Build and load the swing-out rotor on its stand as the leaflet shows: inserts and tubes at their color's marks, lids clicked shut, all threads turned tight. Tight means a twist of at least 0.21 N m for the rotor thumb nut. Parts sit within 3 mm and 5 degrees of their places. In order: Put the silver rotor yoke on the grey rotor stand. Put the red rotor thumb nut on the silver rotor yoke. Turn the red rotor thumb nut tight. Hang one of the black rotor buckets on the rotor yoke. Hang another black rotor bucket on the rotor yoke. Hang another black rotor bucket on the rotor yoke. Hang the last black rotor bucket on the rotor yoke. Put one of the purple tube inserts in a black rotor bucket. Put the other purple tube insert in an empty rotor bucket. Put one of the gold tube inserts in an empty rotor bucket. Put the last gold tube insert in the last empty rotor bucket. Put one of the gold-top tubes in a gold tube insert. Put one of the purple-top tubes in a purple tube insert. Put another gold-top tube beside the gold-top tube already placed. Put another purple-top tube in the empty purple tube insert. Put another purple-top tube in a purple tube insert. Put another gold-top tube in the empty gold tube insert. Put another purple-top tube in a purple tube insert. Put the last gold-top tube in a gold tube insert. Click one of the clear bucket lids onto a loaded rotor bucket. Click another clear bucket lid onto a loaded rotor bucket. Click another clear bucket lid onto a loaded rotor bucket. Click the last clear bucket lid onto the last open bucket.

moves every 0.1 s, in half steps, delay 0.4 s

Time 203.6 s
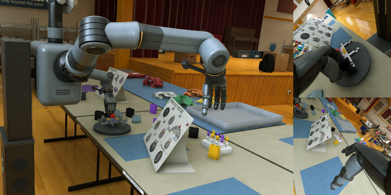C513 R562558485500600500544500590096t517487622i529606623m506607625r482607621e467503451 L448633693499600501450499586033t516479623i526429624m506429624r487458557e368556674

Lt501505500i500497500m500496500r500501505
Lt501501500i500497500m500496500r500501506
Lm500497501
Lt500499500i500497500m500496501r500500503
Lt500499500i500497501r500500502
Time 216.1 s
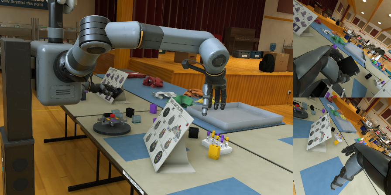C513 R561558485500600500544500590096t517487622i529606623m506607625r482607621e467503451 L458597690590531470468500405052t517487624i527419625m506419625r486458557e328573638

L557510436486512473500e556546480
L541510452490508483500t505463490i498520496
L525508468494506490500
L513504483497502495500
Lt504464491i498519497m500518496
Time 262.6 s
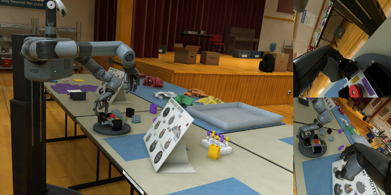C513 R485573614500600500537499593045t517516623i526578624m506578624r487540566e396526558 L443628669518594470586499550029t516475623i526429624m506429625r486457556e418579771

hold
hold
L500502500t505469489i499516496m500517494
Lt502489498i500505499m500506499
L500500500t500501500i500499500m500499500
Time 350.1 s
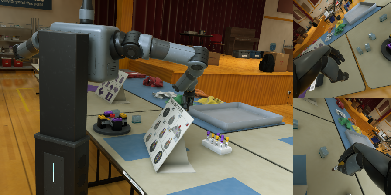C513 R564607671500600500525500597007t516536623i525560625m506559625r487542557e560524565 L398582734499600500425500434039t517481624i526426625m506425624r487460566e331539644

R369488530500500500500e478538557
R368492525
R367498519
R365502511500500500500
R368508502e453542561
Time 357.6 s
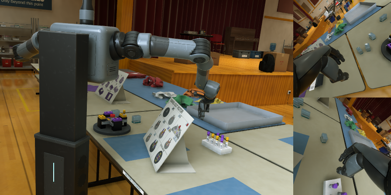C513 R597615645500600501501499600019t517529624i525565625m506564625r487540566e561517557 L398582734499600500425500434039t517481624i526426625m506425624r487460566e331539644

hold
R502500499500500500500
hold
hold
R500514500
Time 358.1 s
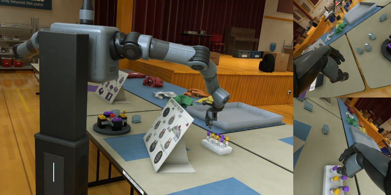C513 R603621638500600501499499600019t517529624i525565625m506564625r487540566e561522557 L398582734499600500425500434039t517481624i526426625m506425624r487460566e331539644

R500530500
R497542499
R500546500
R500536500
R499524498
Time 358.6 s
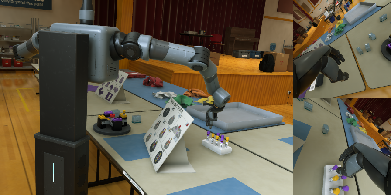C513 R603623637500600501499499600019t517529624i525565625m506564625r487540566e560525558 L398582734499600500425500434039t517481624i526426625m506425624r487460566e331539644

hold
hold
hold
hold
Rt500504500i500496500m500497500
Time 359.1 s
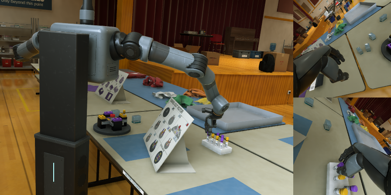C513 R603633637500600500499500600019t517529624i525565625m506564625r487540566e559531560 L398582734499600500425500434039t517481624i526426625m506425624r487460566e331539644

Rt500506500i499494500m500495500
R500500500i499493500m500494500
Rt500505500i499493500m500494500
Rt500501500i500497500m500497500
Rt500506498i500497498m500498498
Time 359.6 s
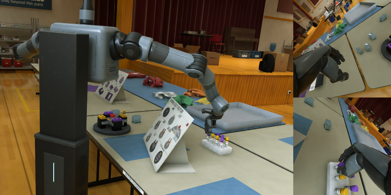C513 R603632637500600501499499600014t517532624i525562625m506562625r487540566e559531560 L398582734499600500425500434039t517481624i526426625m506425624r487460566e331539644

Rt501512496i500495497m500497497r500500498
Rt502516495i500494497m500495497r500500497
R500498500t502514496
R500484500i499493498m500494498r500500497
R500468500r500500497e506472494
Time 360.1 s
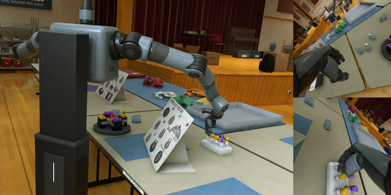C513 R603632637500600501499499600008t517533624i524558625m506559625r487540566e559531560 L398582734499600500425500434039t517481624i526426625m506425624r487460566e331539644

R498452501e507460489
R492444507r500500497e506452487
R474450523
R450460542500498500500
R423466562500496500500r500501498
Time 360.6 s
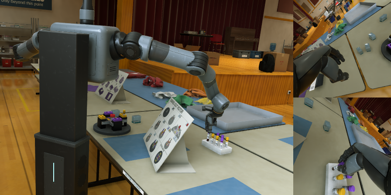C513 R603628637500600501499499600007t517535624i525558625m506559625r487540561e560528559 L398582734499600500425500434039t517481624i526426625m506425624r487460566e331539644

R404468574500496500500
R392470577500494500500
R388472574501494502500r500501499
R386474571501494502500
R384476567500494500500e500512531
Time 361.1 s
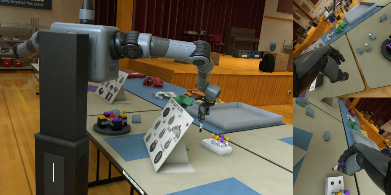C513 R587615650500600500497500600007t517535624i524558625m506559625r487541558e561515560 L398582734499600500425500434039t517481624i526426625m506425624r487460566e331539644

R380478565500494500500
R381478562500494500500
R377480560501494502500
R377482555503494501500
R374484550502492499500
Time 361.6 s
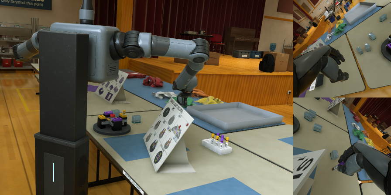C513 R559609668500600500491500600007t517535624i524558625m506559625r487542557e561515566 L398582734499600500425500434039t517481624i526426625m506425624r487460566e331539644

R373486546500492500500e480534561
R372488544500494500500e475532567
R370490541500494500500e468534571
R367494535500492500500e462536569
R367496531500492500500e453540570
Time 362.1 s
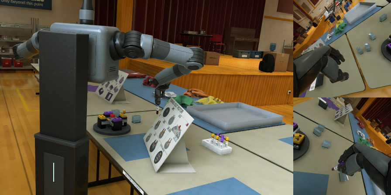C513 R521604684500600500484500599007t517535624i524558625m506559625r487542557e558526581 L398582734499600500425500434039t517481624i526426625m506425624r487460566e331539644

R367500524500494500500e446538570
R366504518503494501500e440536567
R372512512e436538560
R378516503500496500500e434534554
R398520498500496500500e442530539
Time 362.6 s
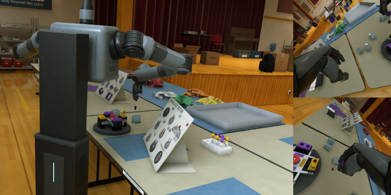C513 R489602693500600499479501598007t517535624i524558625m506559625r487542557e549534597 L398582734499600500425500434039t517481624i526426625m506425624r487460566e331539644

R421520494
R451516492
R473510493
R488506496
hold
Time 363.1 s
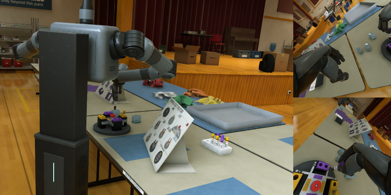C513 R457606695501600500475501597007t517535624i524558625m506559625r487542557e533543612 L398582734499600500425500434039t517481624i526426625m506425624r487460566e331539644

R500500500
hold
hold
R501502497502498499500
R501506497503498498500
R501512497503500498500
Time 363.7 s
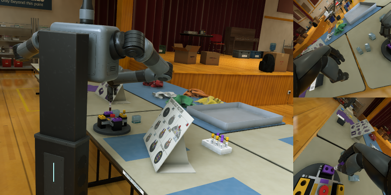C513 R451608694500600500475500597007t517535624i524558625m506559625r487542557e528546614 L398582734499600500425500434039t517481624i526426625m506425624r487460566e331539644

R502516499
R500530500
R500542500
R502544499
R502540499
R500530500e493510497
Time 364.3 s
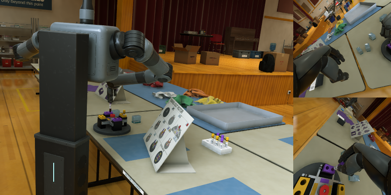C513 R451611694502600502474499597007t517535624i524558625m506559625r487542557e527548613 L398582734499600500425500434039t517481624i526426625m506425624r487460566e331539644

R500518500e496504500
R500508500
hold
hold
hold
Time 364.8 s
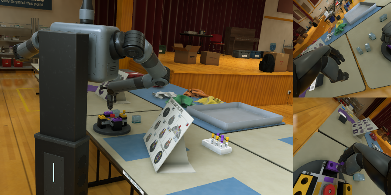C513 R452622694502600502475499597007t517535624i524558625m506559625r487542557e524553612 L398582734499600500425500434039t517481624i526426625m506425624r487460566e331539644

Rt501506498i500496499m500497499
Rt500501500i500499500m500499500
Rt500499500i500501500m500501500
Rt500499500i500502500m500502500
Rt500498500i500503500m500503500
Rt500497500i500503500m500503500
Rt500496500i500505500m500505500r500499504
Rm500502500r500498506
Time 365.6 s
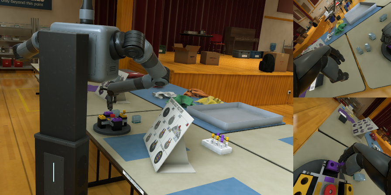C513 R451622694502600502474499597010t517533624i525560625m506561625r487542557e524553612 L398582734499600500425500434039t517481624i526426625m506425624r487460566e331539644

Ri500502500r500498506
Rr500499505
Rr500500504
R500498500
hold
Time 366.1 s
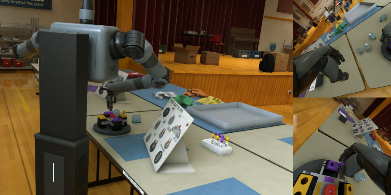C513 R451622694502600502474499597019t517529624i525565625m506565625r487540561e524553612 L398582734499600500425500434039t517481624i526426625m506425624r487460566e331539644

R500498500
R500490500
R500478500
R509464499
R525456499
R555456498500502500500e547466486
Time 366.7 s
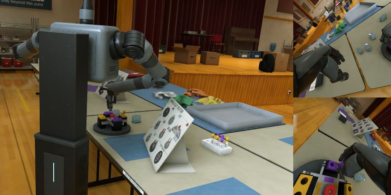C513 R451622694502600502474499597019t517529624i525565625m506564625r487540566e524553612 L398582734499600500425500434039t517481624i526426625m506425624r487460566e331539644

R591464492e566460470
R617472488498504501500e577460449
R631480485498504501500e573460440
R633486481498504501500e569454435
R633490476500506500500e560454433
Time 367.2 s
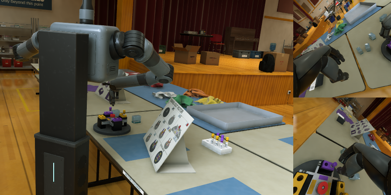C513 R457613694502600502475498597019t517529624i525565625m506564625r487540566e531548611 L398582734499600500425500434039t517481624i526426625m506425624r487460566e331539644

R632492472500506500500
R630496468498506501500
R628498465498506501500
R631500461498506501500
R629502458498508501500
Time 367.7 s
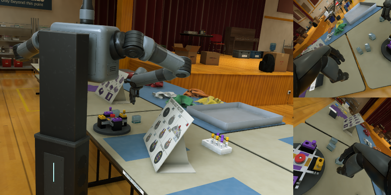C513 R495607688501600502479498598019t517529624i525565625m506564625r487540566e553534590 L398582734499600500425500434039t517481624i526426625m506425624r487460566e331539644

R629504455499508498500e517450448
R627506452499506498500
R626506450500506500500
R621510446498508501500
R619510442498508501500
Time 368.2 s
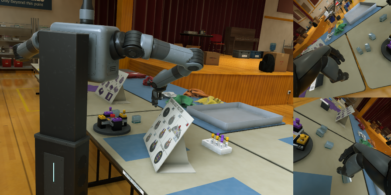C513 R531607678500600501486499599019t517529624i525565625m506564625r487540566e560521573 L398582734499600500425500434039t517481624i526426625m506425624r487460566e331539644

R618512441500506500500
R611514440499506498500
R608516435497506499500e500498477
R605520430498504501500e500516472
R604524421498504501500
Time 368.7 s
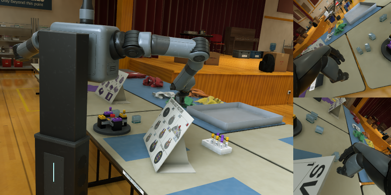C513 R561609664500600501491499600019t517529624i525565625m506564625r487540566e561512565 L398582734499600500425500434039t517481624i526426625m506425624r487460566e331539644

R595526425500504500500
R582528427
R564528436498502501500
R545522450
R527516467
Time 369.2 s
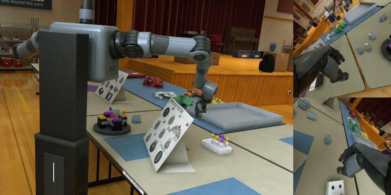C513 R593615644500600501497499600019t517529624i525565625m506564625r487540566e561514557 L398582734499600500425500434039t517481624i526426625m506425624r487460566e331539644

R515510482
hold
hold
hold
hold
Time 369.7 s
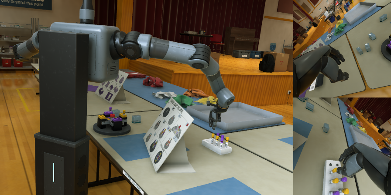C513 R607621630499600501498499600019t517529624i525565625m506564625r487540566e561521555 L398582734499600500425500434039t517481624i526426625m506425624r487460566e331539644

R500514500
R500528500
R499542498
R500546500
R500536500
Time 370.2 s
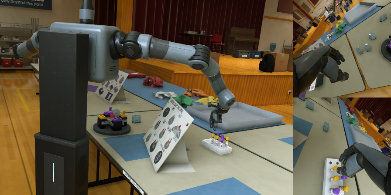C513 R607621630500600501498499600019t517529624i525565625m506564625r487540566e560522556 L398582734499600500425500434039t517481624i526426625m506425624r487460566e331539644

R500522500
R500510500
hold
hold
hold
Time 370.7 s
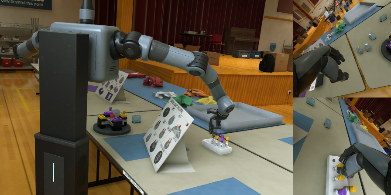C513 R607631630499600500498500600019t517529624i525565625m506564625r487540566e559529558 L398582734499600500425500434039t517481624i526426625m506425624r487460566e331539644

hold
Rt500506500i499493500m500494500
hold
Rt500506499i499493499m500494499
Rt500501499i499494499m500494499
Rt501506499i500496499m500497499
Rt501511497i500495498m500496498r500501498
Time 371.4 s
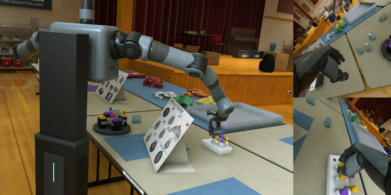C513 R607632630500600500498500600013t517532624i525562625m506562625r487540566e559530559 L398582734499600500425500434039t517481624i526426625m506425624r487460566e331539644

Rt502517495i500494498m500496497r500500497
Rt502515495m500495497
R499492498i499493497m500493497r500500497e503486501
R499480498i499492497r500500497
R500464500
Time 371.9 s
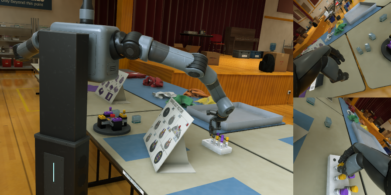C513 R607632630500600500498500600008t516533624i524558625m506558625r487540566e559530559 L398582734499600500425500434039t517481624i526426625m506425624r487460566e331539644

R498448501r500500497
R490446511500498500500
R473456528500492500500
R448468550500484500500r500501498
R429474568500474500500
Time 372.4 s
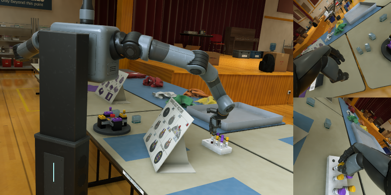C513 R607628630500600500498500600007t516535623i524558625m506558625r487540561e560526558 L398582734499600500425500434039t517481624i526426625m506425624r487460566e331539644

R414474578500468500500e503490528
R403476579500462500500r500501499e502492534
R401478576500458500500
R396480572501456502500
R397482569501454502500
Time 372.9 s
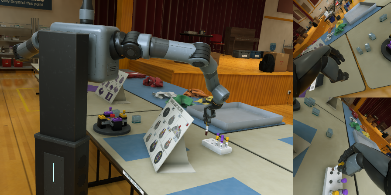C513 R597617640500600501487499599007t516535623i524558625m506558625r487541558e561518557 L398582734499600500425500434039t517481624i526426625m506425624r487460566e331539644

R395482566500450500500e495518554
R393484562500448500500e491514559
R391484559500450500500e488518566
R389486555500448500500e483520569
R386488552501448502500e478520572
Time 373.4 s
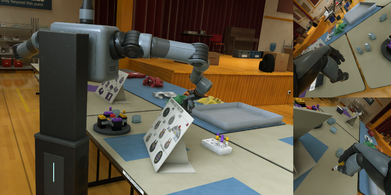C513 R567611662500600501445499583007t516535623i524558625m506558625r487542557e561520571 L398582734499600500425500434039t517481624i526426625m506425624r487460566e331539644

R389488548500448500500
R384490544500448500500
R379492540500450500500
R379494535500452500500e453514577
R377494532500456500500e448510576
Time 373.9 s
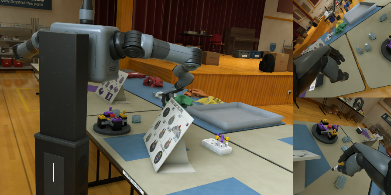C513 R539607676500600501414499551007t516535623i524558625m506558625r487542557e557524585 L398582734499600500425500434039t517481624i526426625m506425624r487460566e331539644

R374498527500458500500e441512573
R378502518500460500500e439514565
R382504510500466500500e440512555
R399506502500474500500e449508540
R416508497500482500500
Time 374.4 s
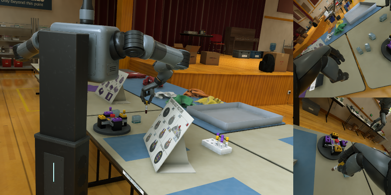C513 R503605687500600500400500503007t516535623i524558625m506558625r487542557e542530610 L398582734499600500425500434039t517481624i526426625m506425624r487460566e331539644

R440508494501488502500
R464506494501492502500
R482504497
hold
R500500500500500500500
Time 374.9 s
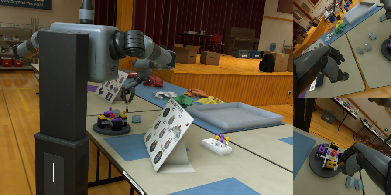C513 R477607689500600500402500478007t516535623i524558625m506558625r487542557e530532620 L398582734499600500425500434039t517481624i526426625m506425624r487460566e331539644

hold
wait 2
R502502499500500504500
R504506500501500509500
R504512500
R502516499
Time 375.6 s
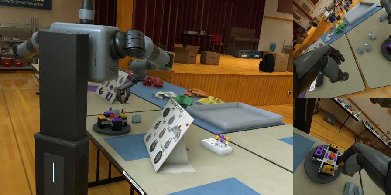C513 R472608688500600500403500474007t516535623i524558625m506558625r487542557e528533621 L398582734499600500425500434039t517481624i526426625m506425624r487460566e331539644

R499528498
R500542500
R498546501
R500542500
R500530500
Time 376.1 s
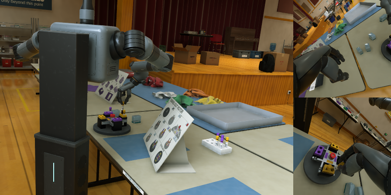C513 R473611688496600500403496474007t516535623i524558625m506558625r487542557e527536620 L398582734499600500425500434039t517481624i526426625m506425624r487460566e331539644

R500518500
hold
R499502498
Re502494503
R502500499
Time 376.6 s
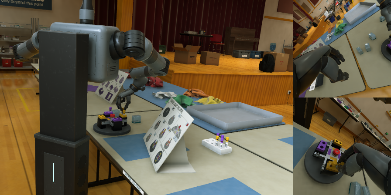C513 R472622688496600500403496474007t516535623i524558625m506558625r487542557e522541621 L398582734499600500425500434039t517481624i526426625m506425624r487460566e331539644

hold
hold
hold
Rt501507498i500496499m500497499
Rt500501500i500499500m500499500
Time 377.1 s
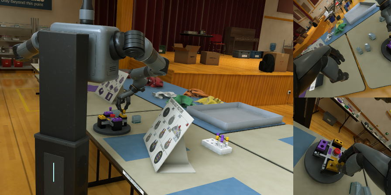C513 R472622688496600500403496474007t516535623i524558625m506558625r487542557e523541621 L398582734499600500425500434039t517481624i526426625m506425624r487460566e331539644

Rt500499500i500501500m500501500
Rt500498500i500502500m500502500
R500498500t500498500i500502500m500502500
Rt500498500i500503500m500503500
Rt500496500i500505500m500504500r500499504
Rt501497500r500499505
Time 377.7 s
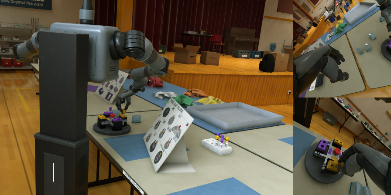C513 R472622688496600500403496474010t516533624i525559625m506560625r487542557e523541621 L398582734499600500425500434039t517481624i526426625m506425624r487460566e331539644

Rr500499505
Rr500499505
Rr500499505
hold
hold
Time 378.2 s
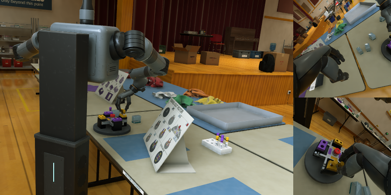C513 R472622688496600500403496474019t517529624i525565625m506564625r487541561e523541621 L398582734499600500425500434039t517481624i526426625m506425624r487460566e331539644

R500498500
R500490500
R500478500
R507466496
R522458489
R551460481
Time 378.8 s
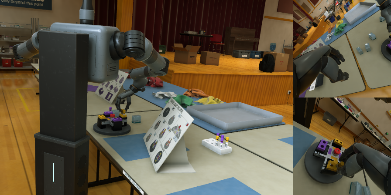C513 R472622688496600500403496474019t517529624i525565625m506565625r487540566e523540621 L398582734499600500425500434039t517481624i526426625m506425624r487460566e331539644

R584470468e561476461
R611482459e566476451
R622492455e561482447
R624498454e553488445
R624502454e544488448
